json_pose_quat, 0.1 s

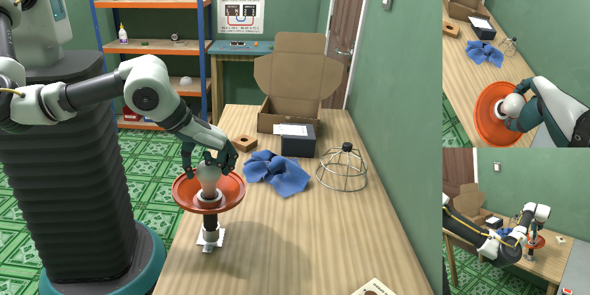R 495 -488 197, -1 -1 -100, 97 23 -1, 59, tips 15 10 124, 24 83 126, 7 84 126, -9 40 64, -22 39 57. Base. Camera 496 -1055 574, 4 87 -49, 100 -6 -1
{"arm": {"position": [0.495, -0.488, 0.197], "rotation": [0.000, -0.619, -0.785, 0.004], "gripper": 0.059, "thumb": [0.015, 0.010, 0.124], "index": [0.024, 0.083, 0.126], "middle": [0.007, 0.084, 0.126], "ring": [-0.009, 0.040, 0.064], "little": [-0.022, 0.039, 0.057]}, "base": [0.000, 0.000, 0.000]}

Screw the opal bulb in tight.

{"arm": {"position": [0.495, -0.488, 0.198], "rotation": [0.000, -0.458, -0.889, 0.004], "thumb": [0.016, 0.009, 0.124], "middle": [0.007, 0.083, 0.126], "ring": [-0.010, 0.040, 0.065], "little": [-0.021, 0.039, 0.060]}}
